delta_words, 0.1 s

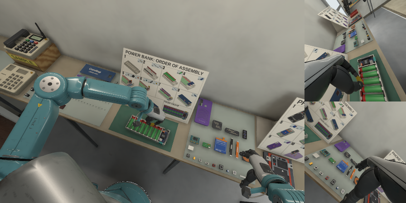R 381 613 76, 0 100 0, 33 0 94, 96, tips 15 -12 123, 21 106 124, 4 106 125. L 37 688 290, -18 98 -4, -98 -18 -9, 7, tips 16 -30 124, 16 -61 125, 7 -44 63. Base. Camera 1620, 4 86 52, 100 -5 0

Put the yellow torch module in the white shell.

R right 0 tipaway 0t500500500 L right 48 down 9 near 8 cw 18 tipleft 1 close 7t500493498i501507498m500500500 B500500500
